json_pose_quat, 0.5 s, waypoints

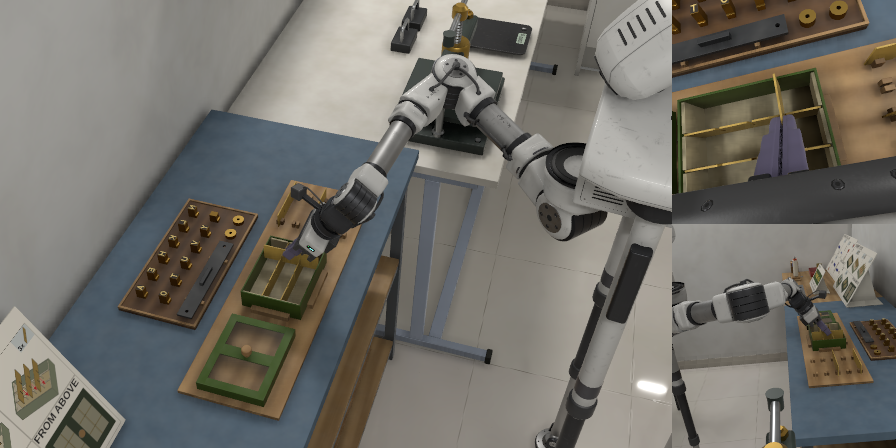R 752 178 66, 61 5 -79, 8 -100 0, 1. Camera 212 1261 1314, 27 -67 -70, -93 -38 0
{"arm": {"position": [0.752, 0.178, 0.066], "rotation": [0.013, -0.947, -0.037, -0.320], "gripper": 0.001}}

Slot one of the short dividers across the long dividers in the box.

{"arm": {"position": [0.752, 0.178, 0.053], "gripper": 0.000}}
